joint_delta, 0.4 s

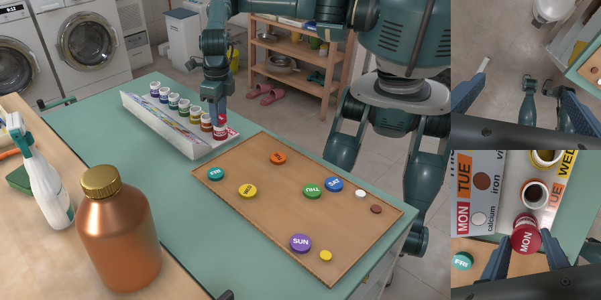R joints 107 91 -110 115 -92 87 -70, 346 -435 80, 0 -1 -100, -100 -7 0, 42. L joints 115 51 -98 101 -72 98 -130, 446 242 235, 0 0 -100, 0 -100 0, 110. Torso joints 333. Base. Camera 1046 -31 596, -69 -38 -62, -45 89 -5

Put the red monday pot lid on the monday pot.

R484495490498487480499498 B500500500
